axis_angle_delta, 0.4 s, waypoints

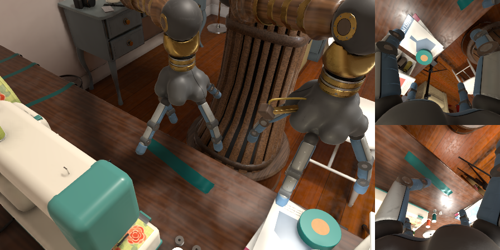R 628 72 914, 0 1 -100, 13 99 1, 134, tips 0 -36 179, 146 0 157, 0 118 175, -146 0 158. L 628 374 982, 0 0 -100, 0 -100 0, 195, tips 0 110 179, 110 0 179, 0 -110 179, -110 0 179. Camera 1047 382 1409, -59 -42 -69, -58 81 0

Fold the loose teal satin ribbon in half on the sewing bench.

done
